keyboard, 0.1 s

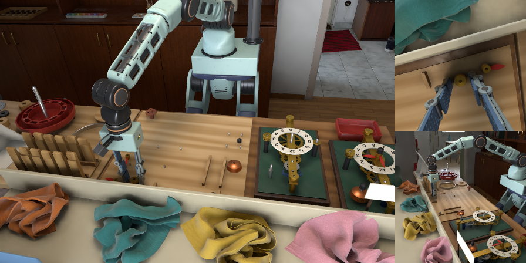R -231 643 635, 0 100 0, -98 0 21, 38. Base. Camera 681, -4 61 79, 100 6 0

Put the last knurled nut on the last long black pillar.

> f1 x25
